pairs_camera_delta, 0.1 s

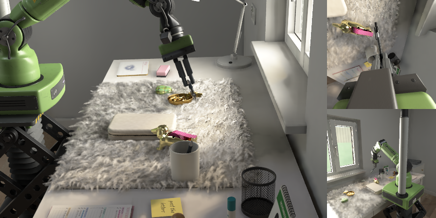R 71 -80 1383, 34 94 8, 94 -33 -10, 10. Camera 697, -5 -92 -39

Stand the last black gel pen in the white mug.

position x=+3 y=+7 z=-53 rotation rx=-12.5 ry=-7.2 rz=+0.8 grip=-3
